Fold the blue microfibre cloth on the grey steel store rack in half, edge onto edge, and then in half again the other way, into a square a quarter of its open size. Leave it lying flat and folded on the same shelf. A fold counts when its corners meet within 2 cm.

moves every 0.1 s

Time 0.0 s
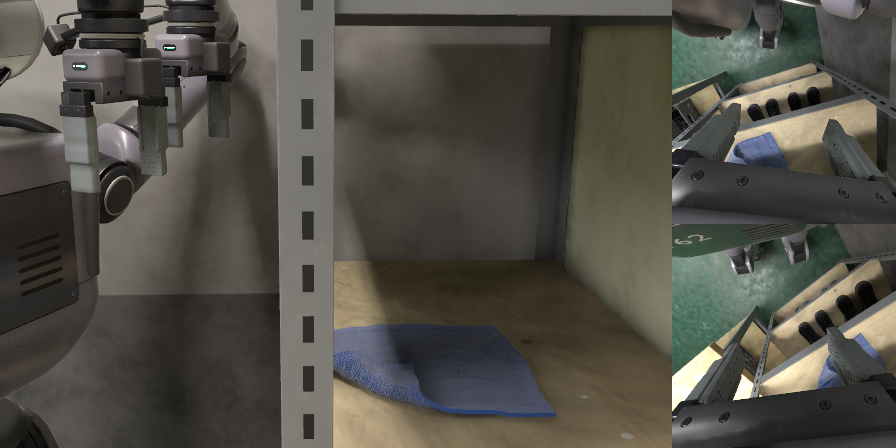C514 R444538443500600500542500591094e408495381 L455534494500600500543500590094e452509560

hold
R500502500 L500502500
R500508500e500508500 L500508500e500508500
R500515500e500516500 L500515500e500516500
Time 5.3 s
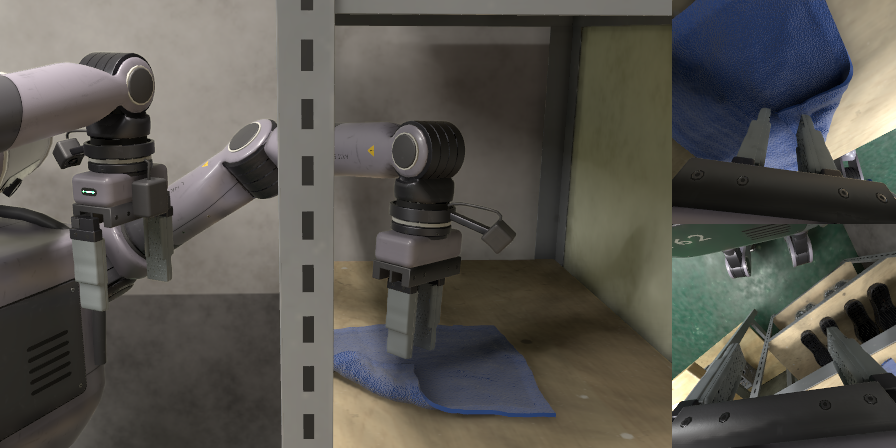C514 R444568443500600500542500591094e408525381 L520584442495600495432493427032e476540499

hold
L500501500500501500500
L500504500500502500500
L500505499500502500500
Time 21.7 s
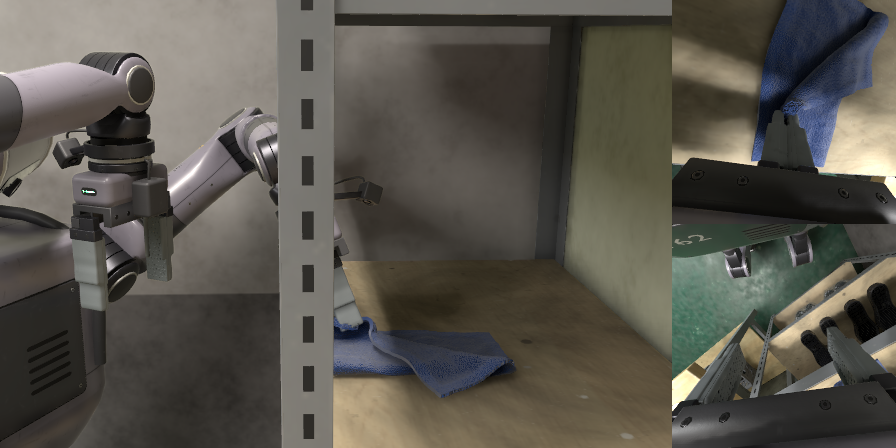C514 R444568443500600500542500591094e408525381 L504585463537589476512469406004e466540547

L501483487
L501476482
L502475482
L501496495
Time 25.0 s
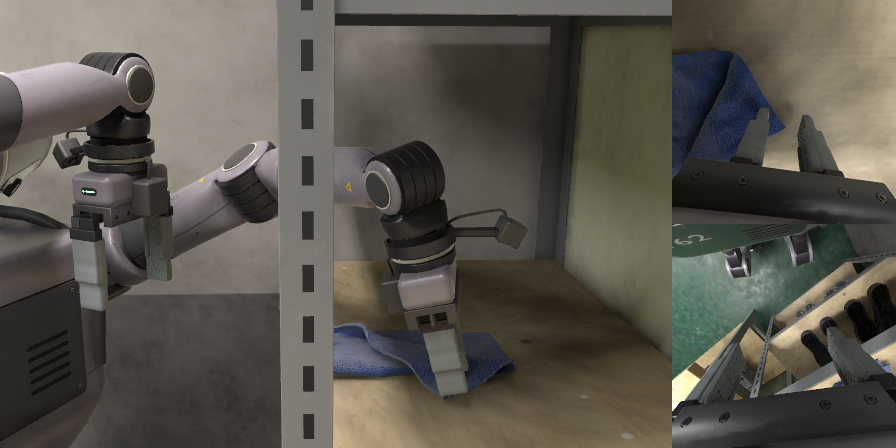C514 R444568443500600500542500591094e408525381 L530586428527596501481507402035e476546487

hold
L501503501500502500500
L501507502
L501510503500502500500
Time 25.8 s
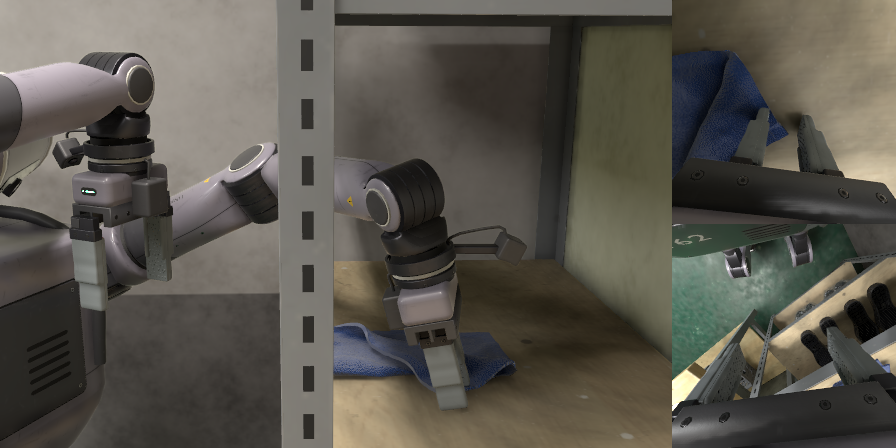C514 R444568443500600500542500591094e408525381 L531591429527596500478507403035e477546490

hold
hold
L500503500500500501466
hold
hold
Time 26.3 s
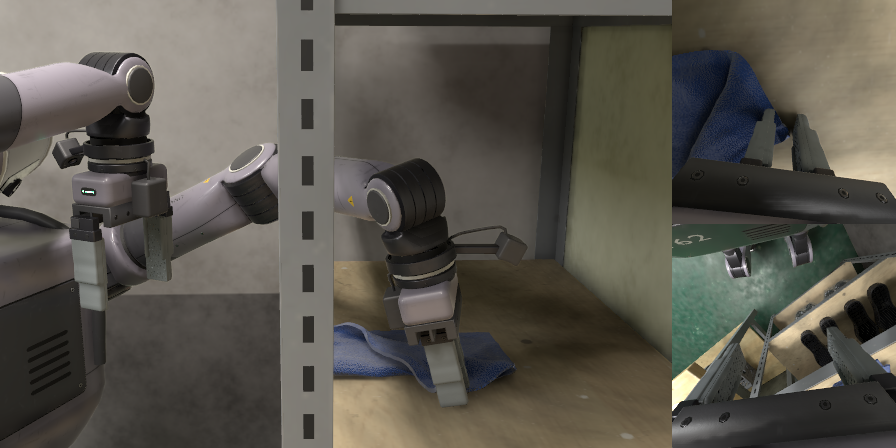C514 R444568443500600500542500591094e408525381 L531591429527596500478506403008e477547490

hold
hold
hold
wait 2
L501494501498502500500
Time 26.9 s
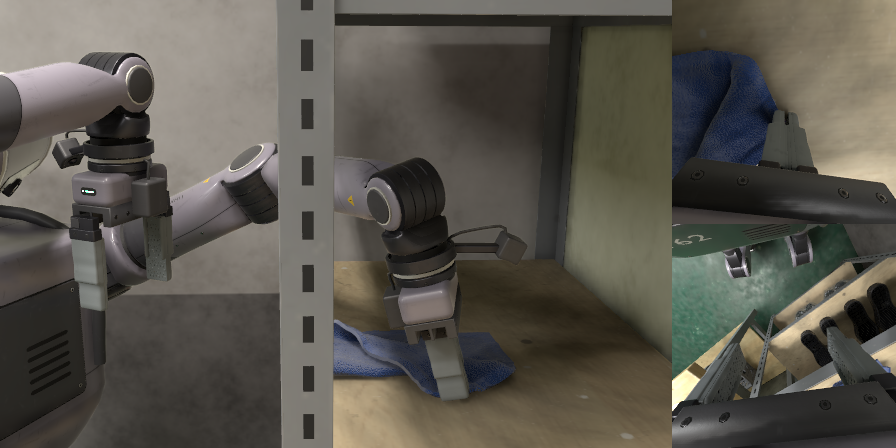C514 R444568443500600500542500591094e408525381 L531591429527596500478506403003e477547490

L502484504496504501500
L504473511493506502500
L506466517492507502500
L510468526491508503500
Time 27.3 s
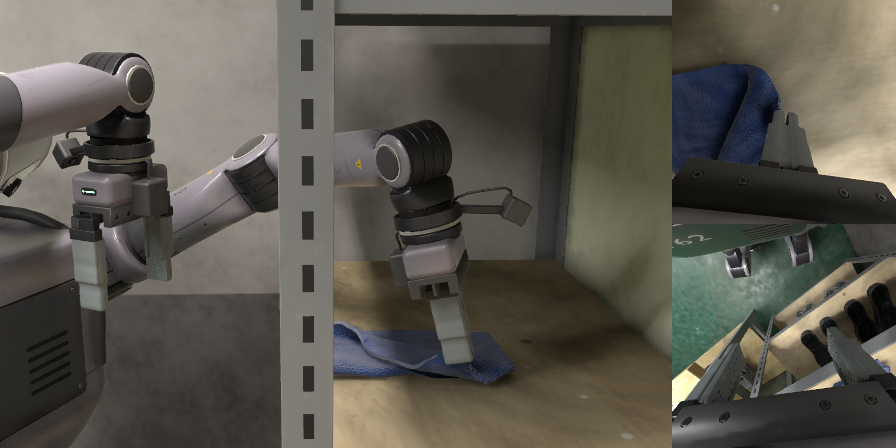C514 R444568443500600500542500591094e408525381 L532580434524596490471497404003e478544496

L513473532491509503500
L515483538491509504500e503499531
L515492540491509504500
L516502540491508504500
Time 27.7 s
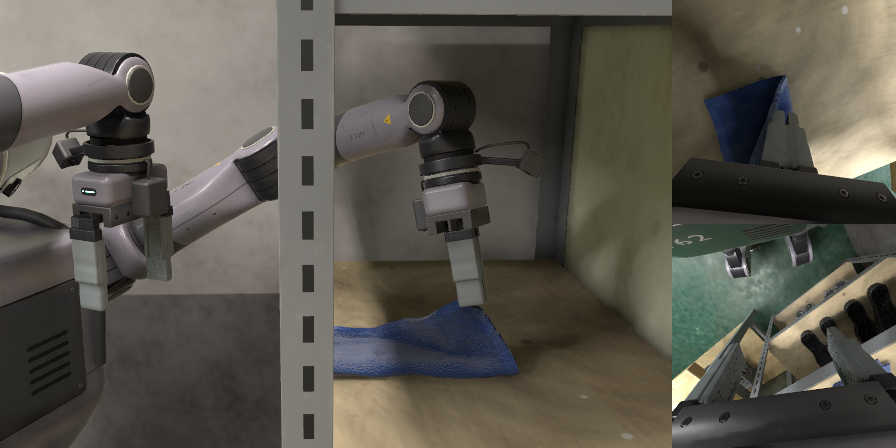C514 R444568443500600500542500591094e408525381 L539572449517595474459483411003e479543510

L515513538492509504500
L512524531495509503500
L509530522498508501500
L505528513500507500500
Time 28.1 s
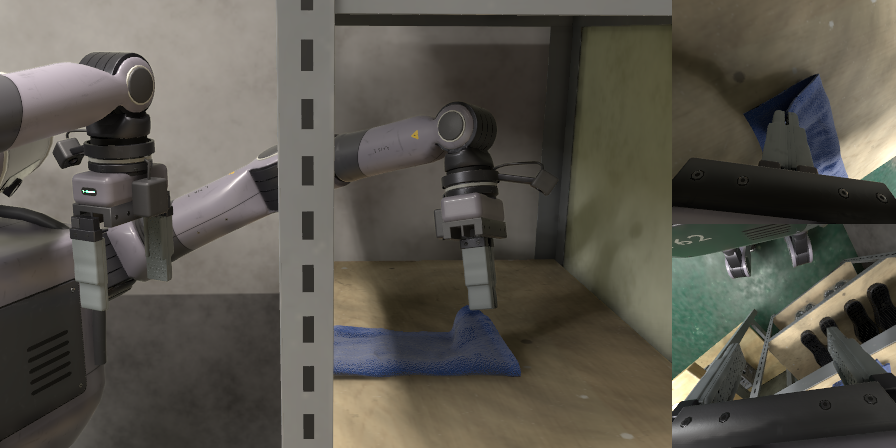C514 R444568443500600500542500591094e408525381 L544581463509593465449474418003e482551521

L503521507500505500500
L501511502
hold
L500500500
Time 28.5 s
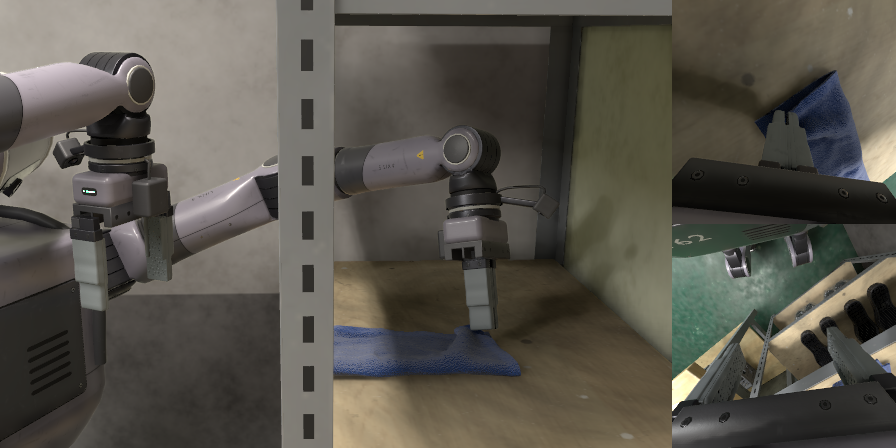C514 R444568443500600500542500591094e408525381 L545587465507593464445474421003e483554524

L500500500
L500500500500500500521
hold
hold
hold
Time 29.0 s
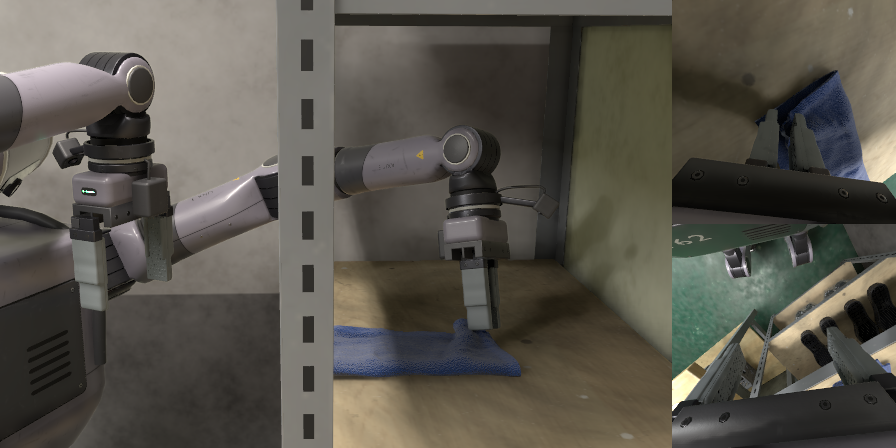C514 R444568443500600500542500591094e408525381 L545587465507593465445474421024e483554524

L501500501
L506500510
L509498517501502500514
L498484514504509498500
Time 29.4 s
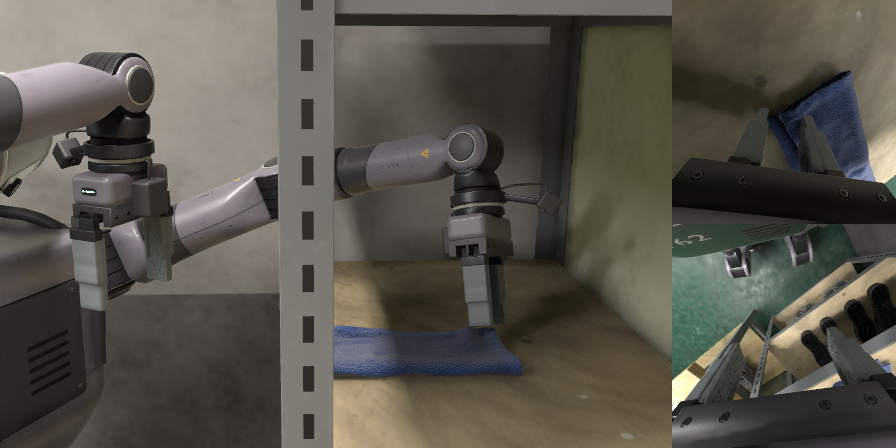C514 R444568443500600500542500591094e408525381 L547586469507593465444474421038e483554523

L480471502508517496500
L461474492510521495500
L450487485512523495500
L444497483512525495500
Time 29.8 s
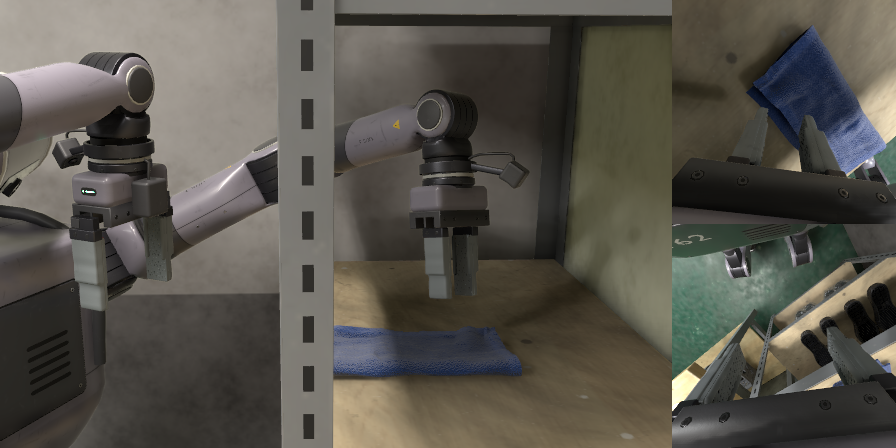C514 R444568443500600500542500591094e408525381 L533577467505597477422489439038e480547526

L442500481512525494503e490486509
L442501482512524495500e490485504
L443504482511524495500e493487497
L450513483510521496500
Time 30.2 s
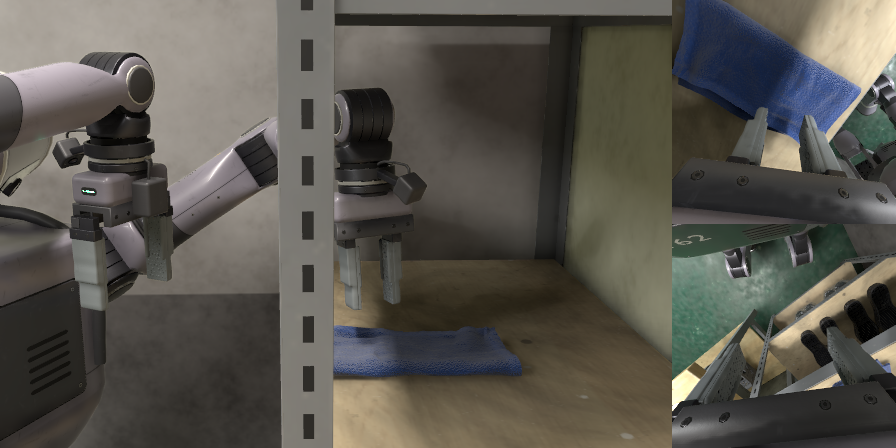C514 R444568443500600500542500591094e408525381 L507577459509599492404506471041e476542528

L459521487509517497500
L471522490506513498500
L481519493504509499500
L491511497
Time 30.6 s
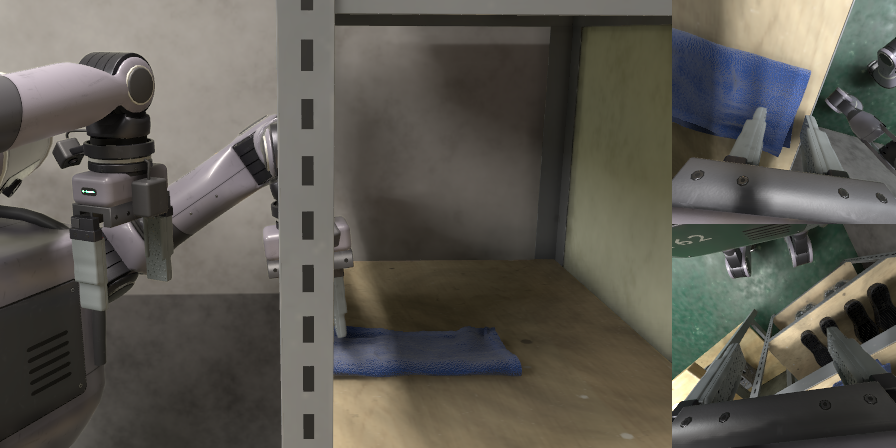C514 R444568443500600500542500591094e408525381 L494586455512599501401512492041e476541526

L497503499500501500500
L500500500
hold
hold
hold
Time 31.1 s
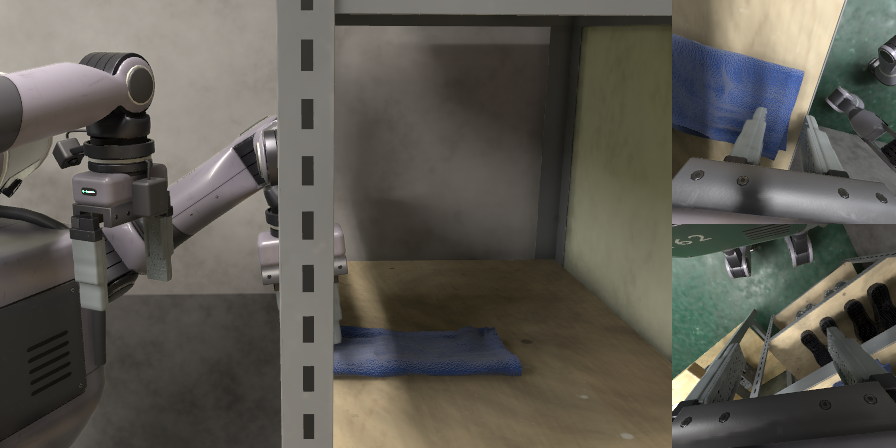C514 R444568443500600500542500591094e408525381 L493587455512599500401512493041e476541526

L501504502500501500497
L502508503500502500500
L502510502500502500500
L501509501
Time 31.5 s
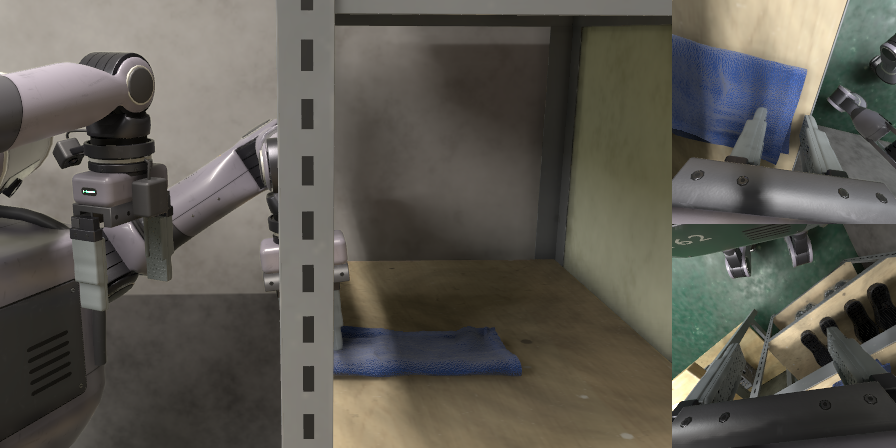C514 R444568443500600500542500591094e408525381 L494590455512599500401512495038e477543527

L501508500
L501506500
L500504500
hold
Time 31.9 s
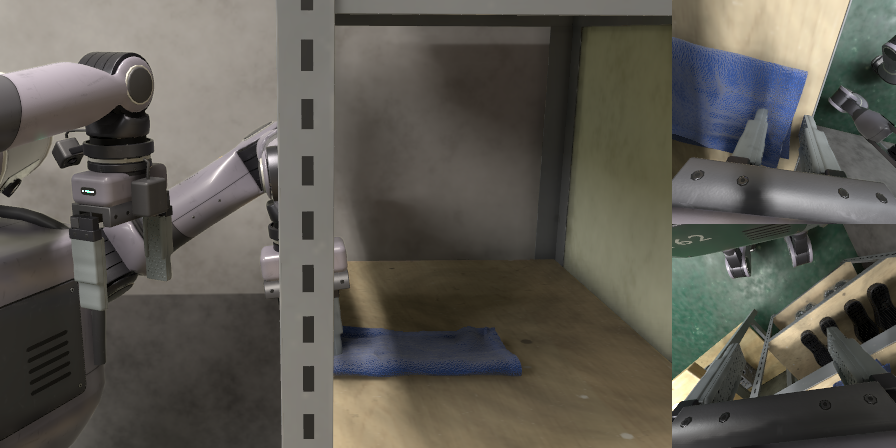C514 R444568443500600500542500591094e408525381 L494591455513599500401513495037e477543527

L500504500500500501463
hold
hold
hold
hold
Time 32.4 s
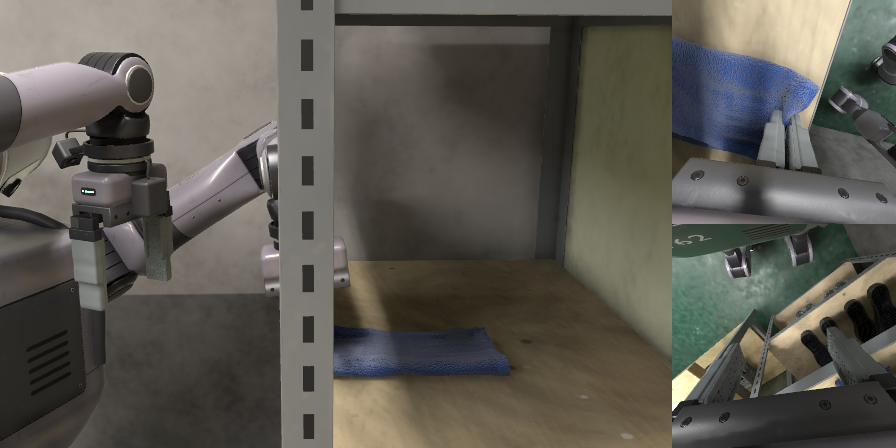C514 R444568443500600500542500591094e408525381 L494591455513599500401513495008e477543527

hold
L499504501
L498497501
L495489500501500503500
L484488499500500506500
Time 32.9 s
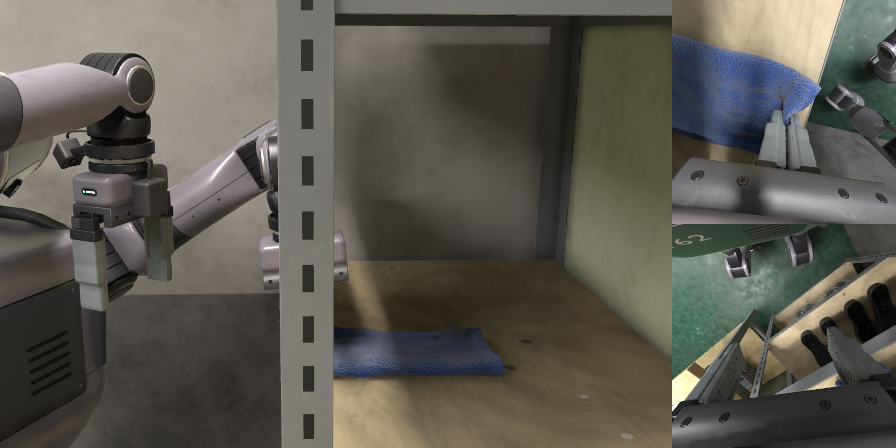C514 R444568443500600500542500591094e408525381 L492588455510600500401510495006e477543527

L472491498499501509500e497494500
L466493498500500511500e497495500
L466494498500500512500e499498499
L470495498499500511500
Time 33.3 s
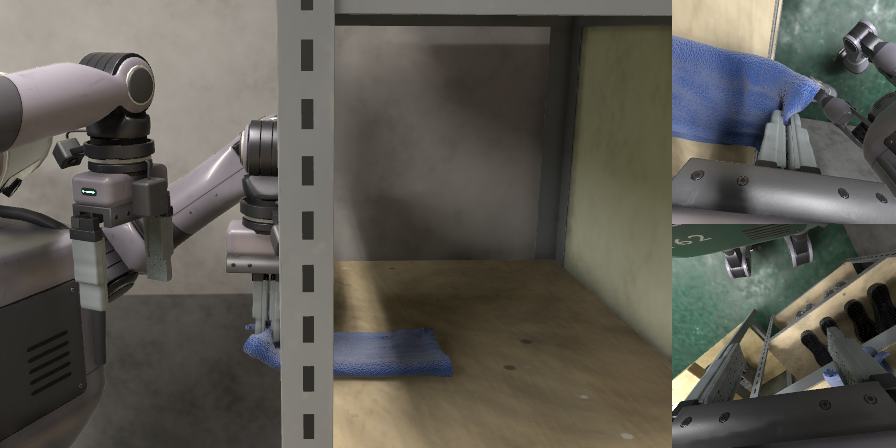C514 R444568443500600500542500591094e408525381 L478585455494600500400494496006e476541527

L477496499499500509500
L487498499
L495500500500500502500
hold
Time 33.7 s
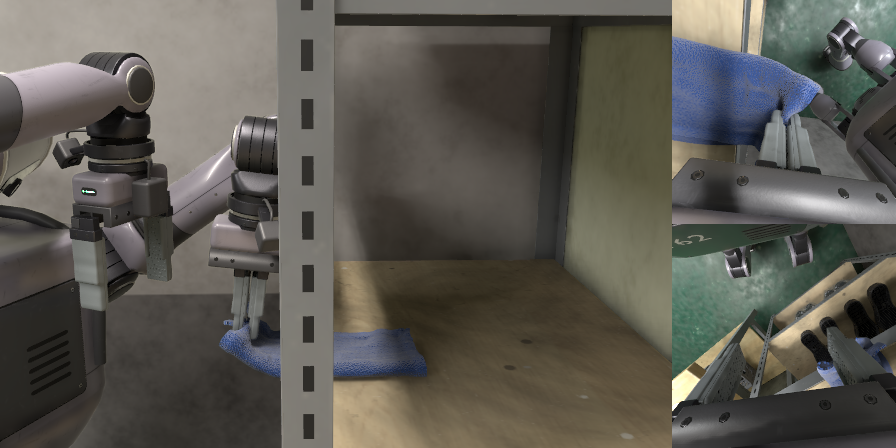C514 R444568443500600500542500591094e408525381 L473585455488599499401488496006e476541527

L500500500500500501500
hold
L501499500
L503490500
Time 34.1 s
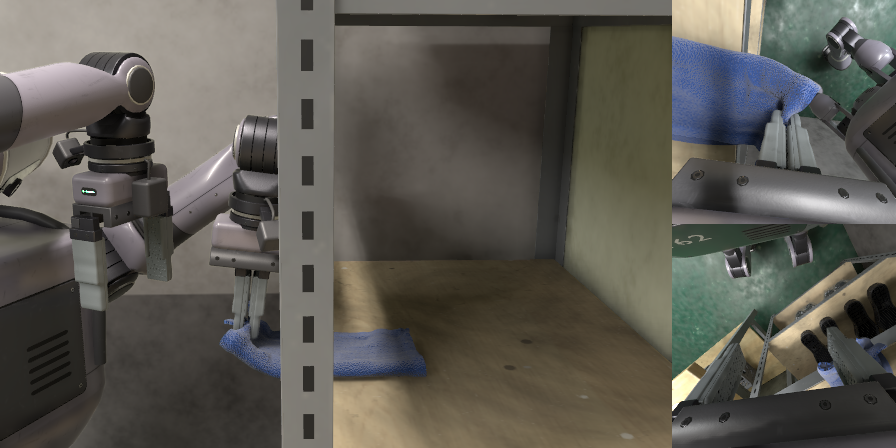C514 R444568443500600500542500591094e408525381 L474584455488599499401488496006e476541527

L508479500
L519471501
L531469501500501500500
L541476501e500496486
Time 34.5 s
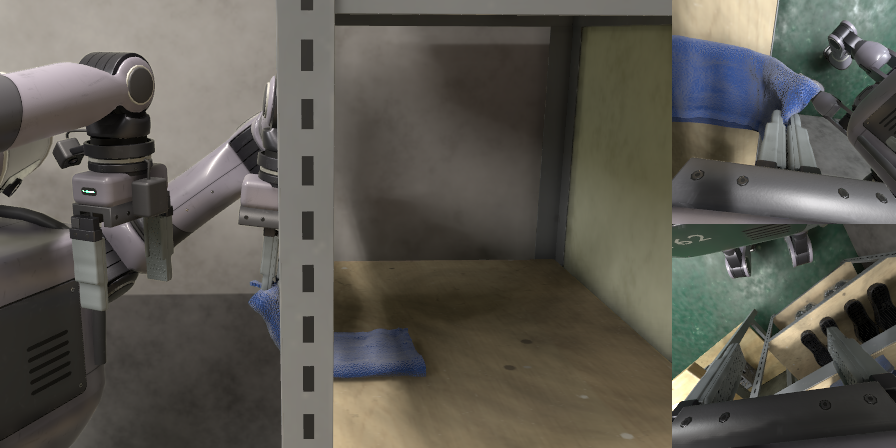C514 R444568443500600500542500591094e408525381 L484571455488599499401488496006e475539523

L546486502e499495484
L549498502e501498483
L549509502500501500500e506505482
L544522501
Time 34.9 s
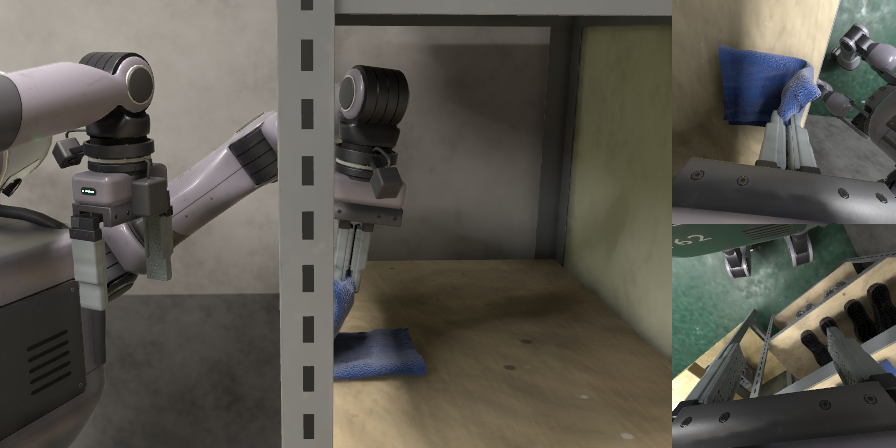C514 R444568443500600500542500591094e408525381 L505572455487599499401487497006e476539516

L536530501
L522530501
L510524501
L504513500
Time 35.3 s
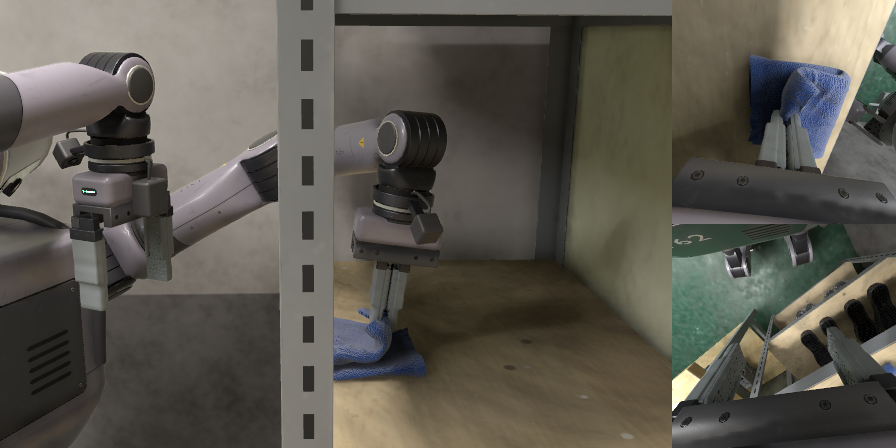C514 R444568443500600500542500591094e408525381 L513583455487599499401487497006e480545514

L501504500
hold
hold
L500500498500500508500
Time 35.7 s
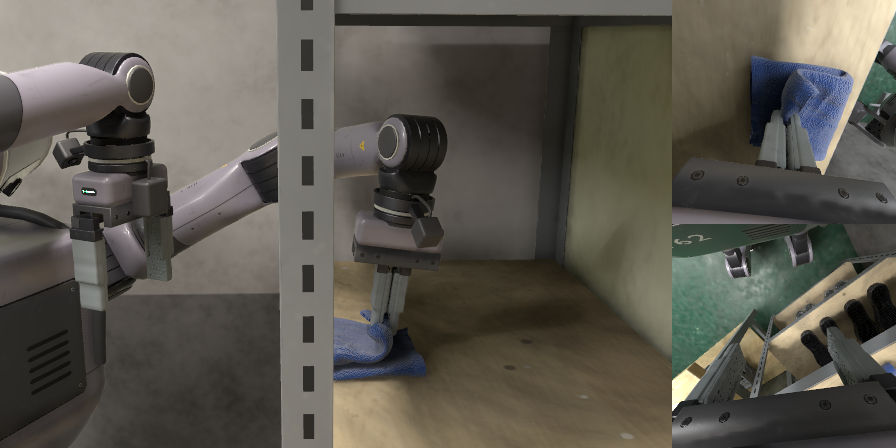C514 R444568443500600500542500591094e408525381 L513583455486599499401486497006e480545514

L499500497499500514520
L499501497499501511500
hold
hold
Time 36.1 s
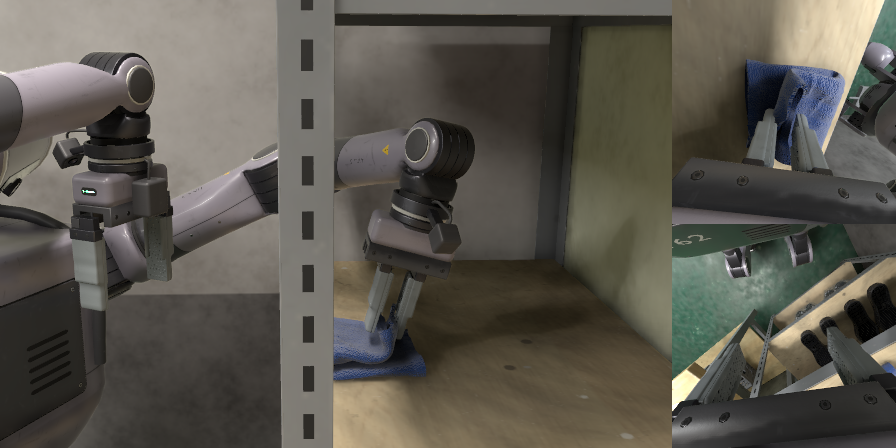C514 R444568443500600500542500591094e408525381 L513583454474597499403474498026e482548509

hold
hold
L501500500
L505500500501500499500
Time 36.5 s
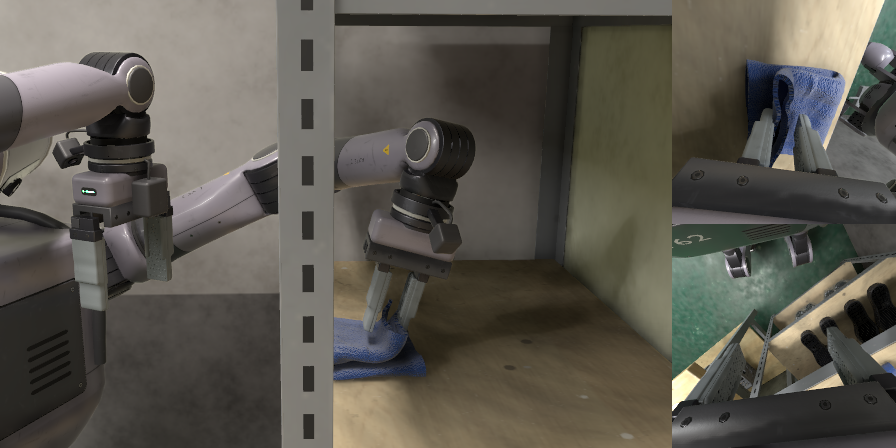C514 R444568443500600500542500591094e408525381 L513583454474597499403474498026e482548509

L511499501501500497500
L514495500500499495500
L514491498500499493500
L510489496500500493500
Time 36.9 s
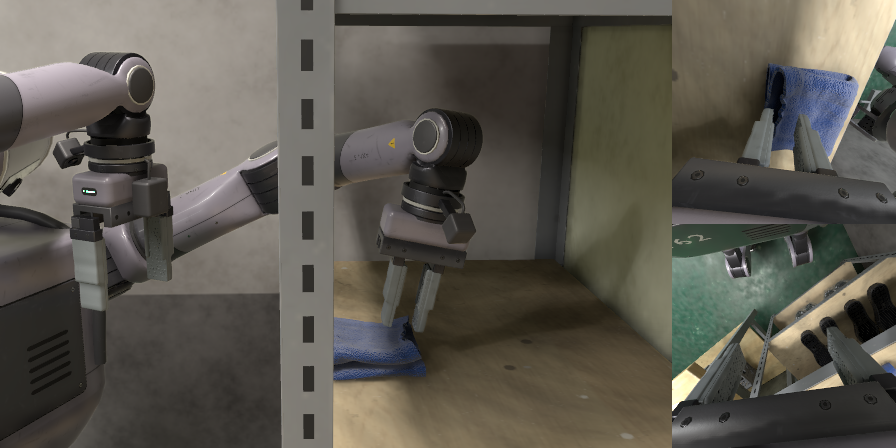C514 R444568443500600500542500591094e408525381 L519581454482598499402482497026e481547505

L506490496500501495500
L504493498500500497500
hold
L500500500
hold
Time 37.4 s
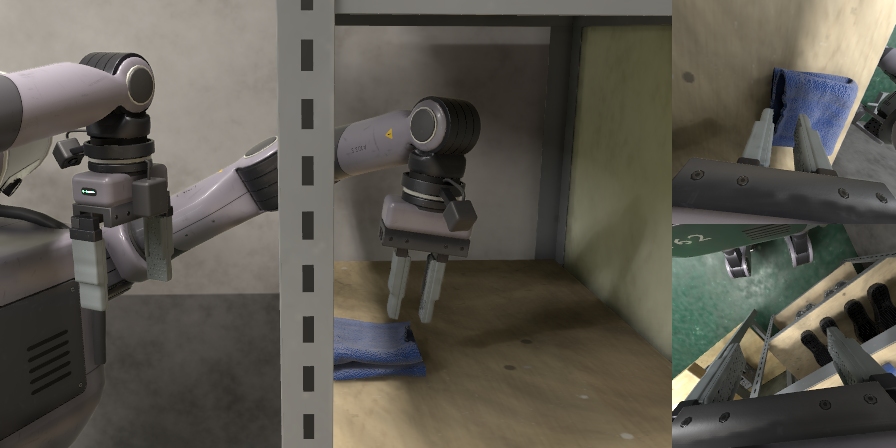C514 R444568443500600500542500591094e408525381 L520578453486599499401486498026e480546503

L499500499500500499497
L498499490500500497500
L496500481500500495500
L495509479501500494500
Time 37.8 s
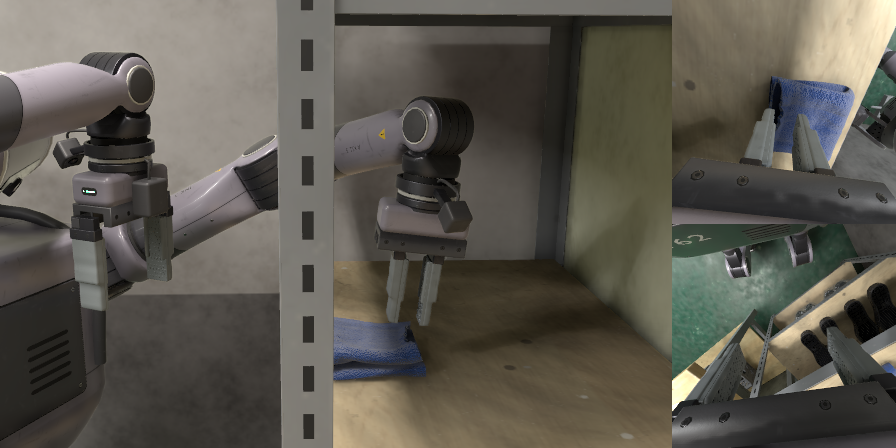C514 R444568443500600500542500591094e408525381 L519578449490599499401490498023e479545502

L495519483501500495500
L497522490
L499519495
L500511499
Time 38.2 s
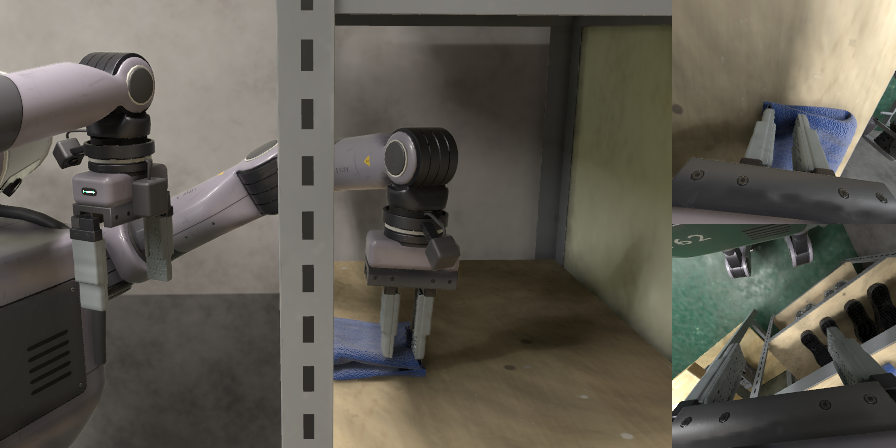C514 R444568443500600500542500591094e408525381 L518587444494600500400494498023e481547502

L500504500499500500497
L500501500499500500496
L500500500500500500508
hold
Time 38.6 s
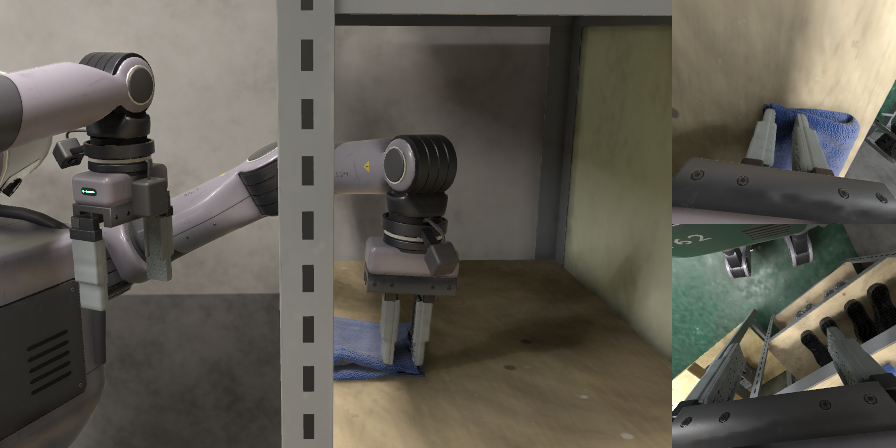C514 R444568443500600500542500591094e408525381 L518588444494600499400494498019e481547503

L500500500500500500503
hold
hold
hold
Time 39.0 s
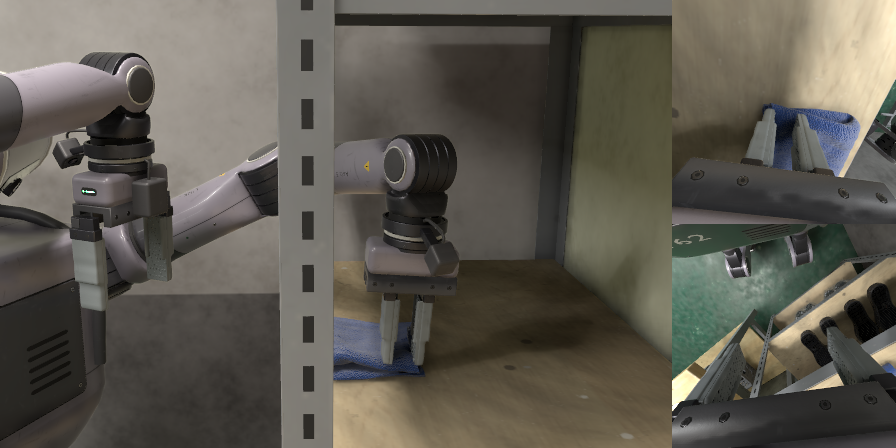C514 R444568443500600500542500591094e408525381 L518587444494600499400494498022e481547503

L500488501
L501474502500500500538
L500464506e490485490
L499462510500500501538
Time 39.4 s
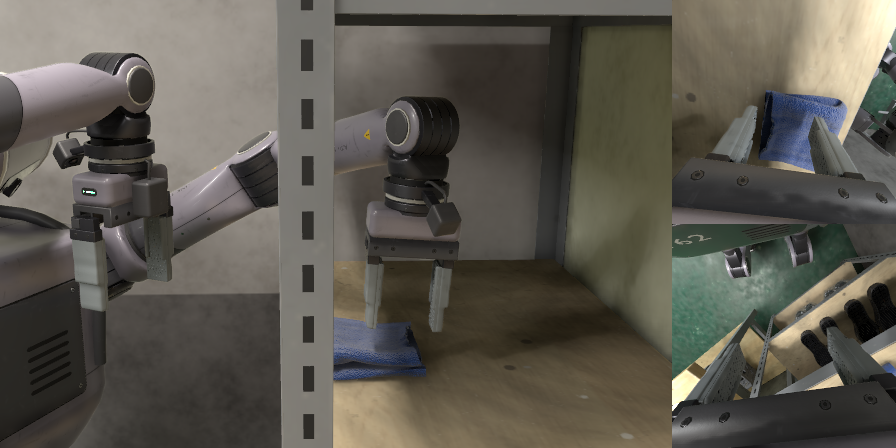C514 R444568443500600500542500591094e408525381 L518576446494600499400494498075e478544500

L498467512
L498476510500500501500
L500488506
L500497501
